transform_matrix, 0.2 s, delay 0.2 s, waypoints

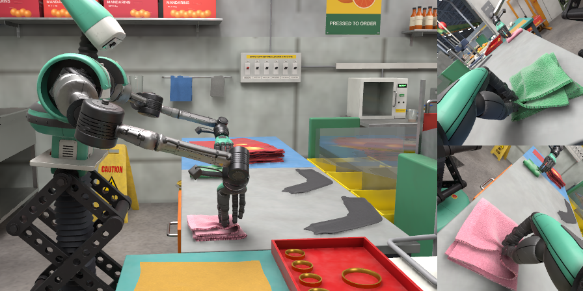R 449 -347 833, -1 10 -99, -5 99 10, 0, tips 16 41 125, 22 53 126, 8 50 126, -13 48 122, -28 50 109. L 490 349 839, 0 -38 -93, 0 93 -38, 0, tips 14 -37 126, 22 -51 126, 2 -51 126, -12 -48 122, -28 -49 110. Base. Camera 349 -1511 1240, 7 98 -17, 100 -7 0
right matrix: -0.999 -0.046 -0.015 0.449 -0.047 0.994 0.100 -0.347 0.010 0.101 -0.995 0.833; gripper: 0.000; thumb: 0.016 0.041 0.125; index: 0.022 0.053 0.126; middle: 0.008 0.050 0.126; ring: -0.013 0.048 0.122; little: -0.028 0.050 0.109
left matrix: -1.000 -0.003 -0.005 0.490 -0.001 0.925 -0.380 0.349 0.006 -0.380 -0.925 0.839; gripper: 0.000; thumb: 0.014 -0.037 0.126; index: 0.022 -0.051 0.126; middle: 0.002 -0.051 0.126; ring: -0.012 -0.048 0.122; little: -0.028 -0.049 0.110
base: 0.000 0.000 0.000

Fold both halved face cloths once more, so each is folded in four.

right matrix: -0.998 -0.054 -0.016 0.449 -0.056 0.994 0.092 -0.349 0.011 0.092 -0.996 0.833; gripper: 0.013; thumb: 0.015 0.027 0.124; index: 0.022 0.067 0.126; middle: 0.005 0.068 0.125; ring: -0.014 0.070 0.123; little: -0.029 0.070 0.110
left matrix: -1.000 -0.002 -0.001 0.490 -0.001 0.928 -0.372 0.350 0.001 -0.372 -0.928 0.838; gripper: 0.015; thumb: 0.016 -0.026 0.124; index: 0.021 -0.068 0.126; middle: 0.003 -0.068 0.126; ring: -0.013 -0.069 0.123; little: -0.029 -0.072 0.110
base: -0.001 -0.001 -0.001
